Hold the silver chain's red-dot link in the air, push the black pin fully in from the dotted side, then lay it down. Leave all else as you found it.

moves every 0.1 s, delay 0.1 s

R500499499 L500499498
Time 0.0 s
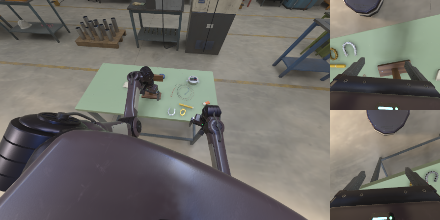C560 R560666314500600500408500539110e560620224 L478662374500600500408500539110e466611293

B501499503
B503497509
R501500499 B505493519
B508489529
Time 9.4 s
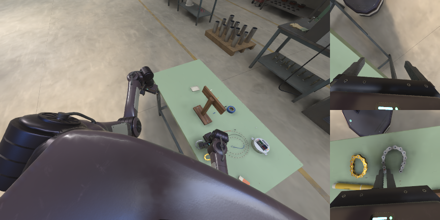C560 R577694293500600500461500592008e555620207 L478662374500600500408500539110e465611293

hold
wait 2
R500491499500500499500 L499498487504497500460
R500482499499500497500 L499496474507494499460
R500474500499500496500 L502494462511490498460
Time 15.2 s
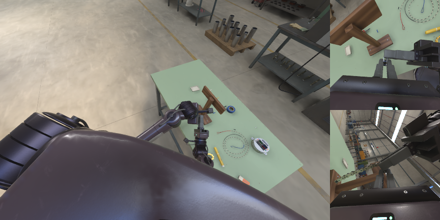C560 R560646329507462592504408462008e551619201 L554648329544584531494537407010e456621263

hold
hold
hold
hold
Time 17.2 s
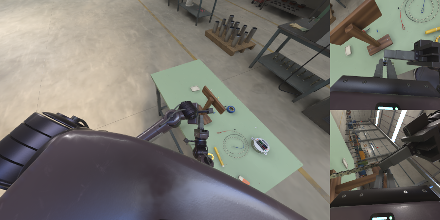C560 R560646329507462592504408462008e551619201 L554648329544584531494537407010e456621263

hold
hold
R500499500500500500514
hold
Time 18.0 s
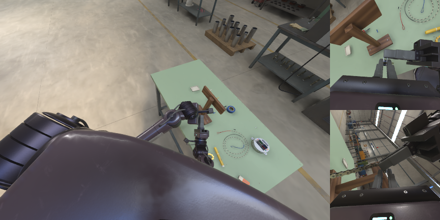C560 R560645329506462592504408462020e551619201 L554648328544584531494537407010e456621263

R499500498
R498502492
R498505486500500499495
R500510483498500494500
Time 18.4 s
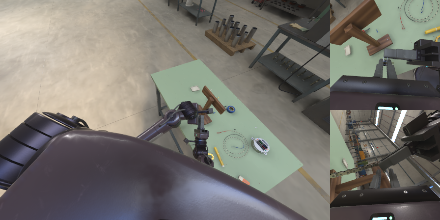C560 R560646328507462592504408462022e551619200 L554648328544584531494537407010e456621263

R504514483494500488500
R516516487487501487500
R529517492480503489500
R536516496474505493500
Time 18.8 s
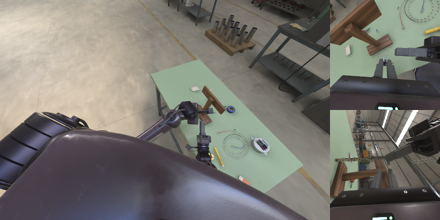C560 R563652321503472596490404472017e555617194 L554648328544584531494537407010e456621263

R539514499472507498500
R540513501471509501500
R541513502470509503500
R541512502471509504500e509503508
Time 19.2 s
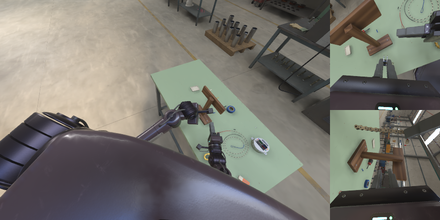C559 R580659321511513599484402514017e556615187 L554648329544584531494537407010e456621263

R542512502471509505500e514506516
R541512502471509506500e516509525
R540510501472509507500e519510534
R539510501471509508500
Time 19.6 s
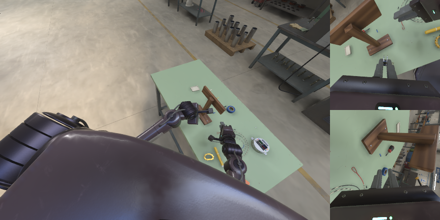C560 R599664323521554581495418557017e561617193 L554648329544584531494537407010e456621263

R540510501471508508500
R539510501471507509500
R538510501471507510500
R537509501471506510500
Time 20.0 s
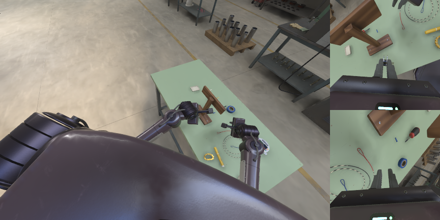C560 R617669324521586547512450586017e570620215 L554648328544584531494537407010e456621263

R535510501472504510500
R530510501477503509500
R524510501482502507500
R516510499490501504500
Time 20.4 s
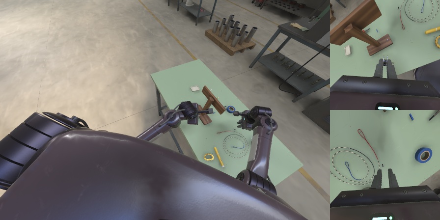C560 R634675325507600505524494597017e587607247 L554648328544584531494537407010e455620262

R509510499497501501500
R502507498
R499501499
hold
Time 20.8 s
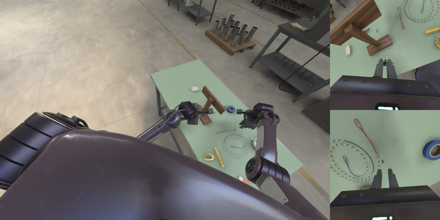C560 R638679325505600498525500597017e589604250 L554648328544584531494537407010e455620262

hold
hold
hold
hold
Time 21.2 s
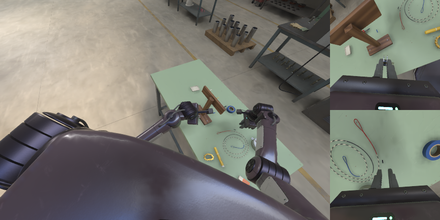C560 R638679325505600499525500597017e590604250 L554648328544584531494537407010e455620262

R497498499
hold
R497499500
hold
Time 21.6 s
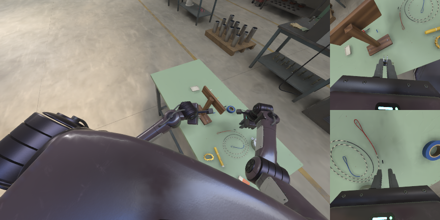C560 R638679325505600499525500597017e589604250 L554648328544584531494537407010e455621262

hold
R499507497500499500496
R499516496500498500500
R498521495
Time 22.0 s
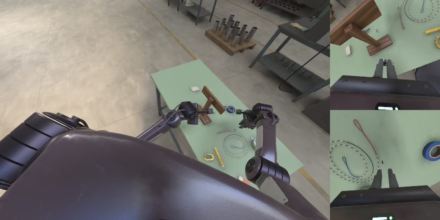C560 R638680325505600499524500597017e590604251 L554648328544584531494537407010e455620262

R498521496500499500500
R499518497
R499511498
R499504498
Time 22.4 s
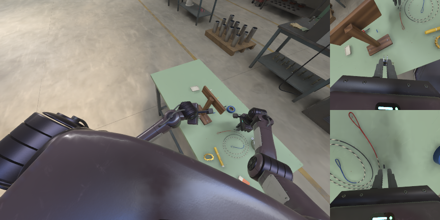C560 R638690324504600499522500597013e591602253 L554648328544584531494537407010e455620262

R498500499
R498498499
hold
hold
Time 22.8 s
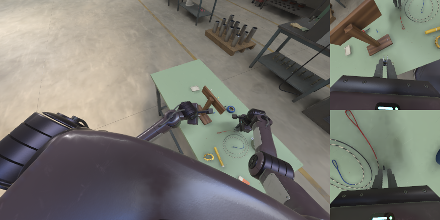C560 R638692324505600499522500597013e591601254 L554648328544584531494537407010e455620262

hold
hold
hold
hold
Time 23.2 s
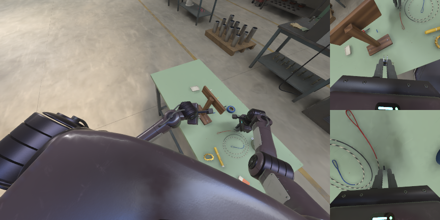C560 R638692324505600499522500597013e591601254 L554648328544584531494537407010e455620262

R498497498
hold
hold
hold
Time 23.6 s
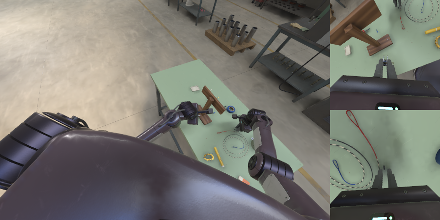C560 R638691324505600499522500597013e591602253 L554648328544584531494537407010e455620262

R499500499
R499501499
R498502499
R498502499
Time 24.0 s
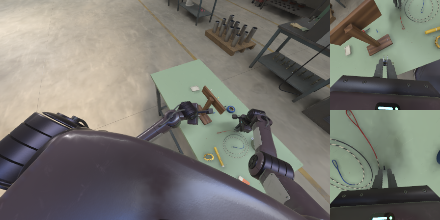C560 R638692324505600499522500597013e591601254 L554648328544584531494537407010e455620262

R498501499
R498500499
R498500499
hold
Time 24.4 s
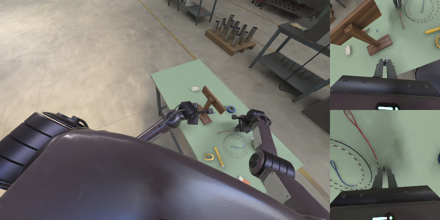C560 R638693324505600499522500597012e592600255 L554648328544584531494537407010e455620262

R498500499
hold
R498501499
hold
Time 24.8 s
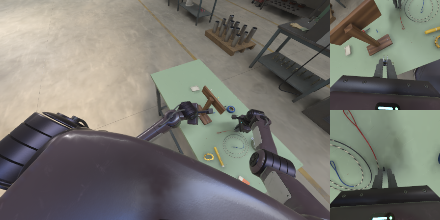C560 R638694324505600499522500597013e592599256 L554648328544584531494537407010e455621263

R499498499
R498499499
hold
hold
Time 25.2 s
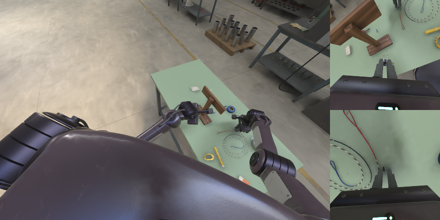C560 R638694324505600498522501597013e592599256 L554648328544584531494537407010e455620263

R498499498
hold
hold
R498499497
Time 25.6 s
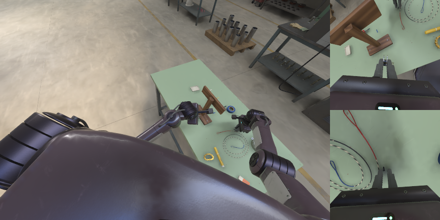C560 R638694324505600499522500597012e592600255 L554648328544584531494537407010e455621263

R498499496500500499487
hold
R498499497500500500500
hold
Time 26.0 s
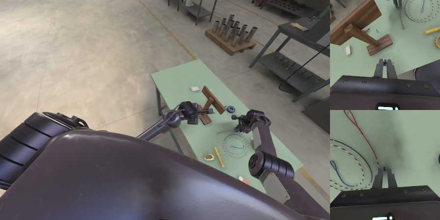C560 R638693324505600499522500597012e591601254 L554648328544584531494537407010e455620262

hold
hold
hold
hold
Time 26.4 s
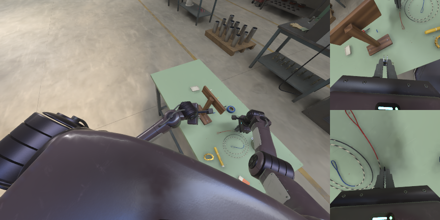C560 R638694323505600498522500597003e592601254 L554648328544584531494537407010e455620263

hold
R499492501507500495500
R499485503513500491500
R496480501517498488500e487528453 L498499498501502501500
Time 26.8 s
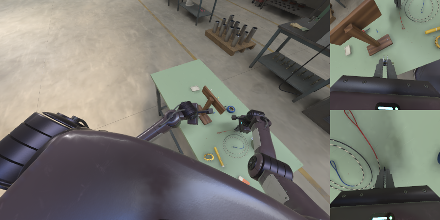C560 R638692324508600502522496597003e590604250 L554648328544584531494537407010e455620262

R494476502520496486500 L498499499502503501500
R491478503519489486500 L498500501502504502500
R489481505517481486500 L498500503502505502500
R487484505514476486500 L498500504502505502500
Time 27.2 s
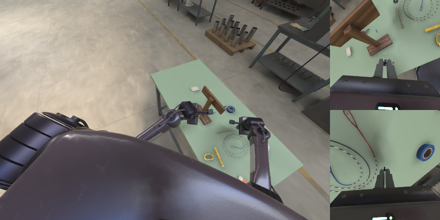C560 R636684325525592530511466594003e585615228 L554648329544585531489539409010e455620264

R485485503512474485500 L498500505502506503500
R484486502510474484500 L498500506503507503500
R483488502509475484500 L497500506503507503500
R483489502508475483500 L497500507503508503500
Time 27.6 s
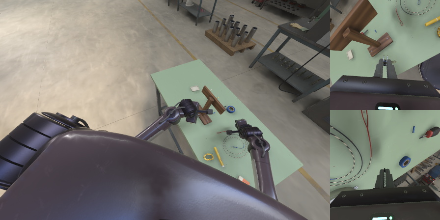C560 R630677327527578557467452581003e587615211 L553649331543585530479542412010e457620264

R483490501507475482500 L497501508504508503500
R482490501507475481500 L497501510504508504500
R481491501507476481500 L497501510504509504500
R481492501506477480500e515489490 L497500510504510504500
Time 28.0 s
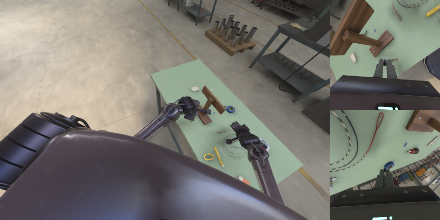C560 R622672328520562576423461551003e595610200 L553649335541586529464545418010e460620267

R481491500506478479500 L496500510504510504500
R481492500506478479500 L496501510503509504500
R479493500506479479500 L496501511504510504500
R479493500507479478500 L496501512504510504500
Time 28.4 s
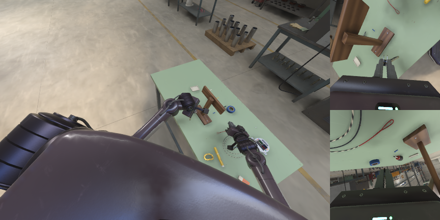C560 R615670328511551586404483522003e599606198 L552650339540587528451546426010e462620268

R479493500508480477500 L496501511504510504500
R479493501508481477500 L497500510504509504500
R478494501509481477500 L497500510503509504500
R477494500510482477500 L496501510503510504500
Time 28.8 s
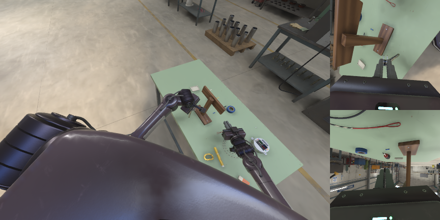C560 R604667328497537593403521488003e604603198 L551651345539588527436547439010e465619273

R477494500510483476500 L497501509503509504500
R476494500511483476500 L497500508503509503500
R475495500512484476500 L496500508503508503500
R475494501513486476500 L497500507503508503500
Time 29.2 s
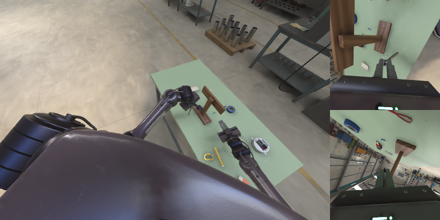C560 R594665328483525595423557471003e606602200 L550651349537589525425545451010e466618277

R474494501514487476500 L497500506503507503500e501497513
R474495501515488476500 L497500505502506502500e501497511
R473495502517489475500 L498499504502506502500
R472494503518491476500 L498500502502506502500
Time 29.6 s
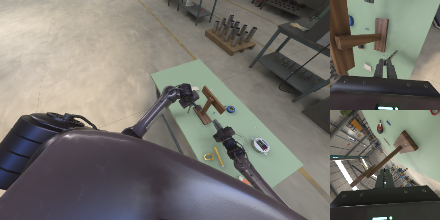C560 R585663329472514595451583474003e606603203 L549652352536590525419544460010e466617280

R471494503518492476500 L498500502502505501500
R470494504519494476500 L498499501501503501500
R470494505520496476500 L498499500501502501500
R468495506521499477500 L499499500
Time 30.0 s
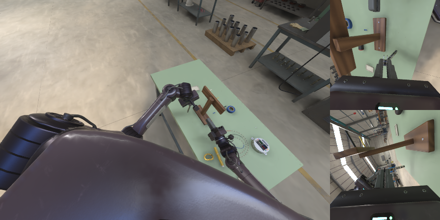C560 R573660330463498593488599497003e603606209 L549652353536590525416542467010e466616282

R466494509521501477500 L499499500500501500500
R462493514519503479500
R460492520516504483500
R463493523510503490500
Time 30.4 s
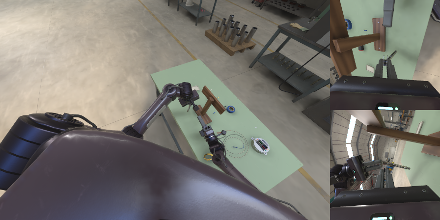C560 R555658336460481590525592530003e591613221 L549652353535590525415542469010e467616282

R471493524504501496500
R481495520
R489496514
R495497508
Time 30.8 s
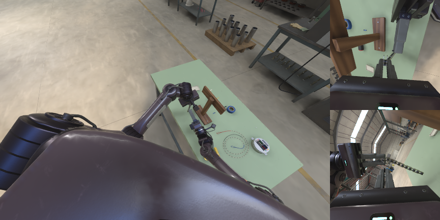C560 R545655345460478589532588536003e585615228 L549652353536590524415542469010e467616281

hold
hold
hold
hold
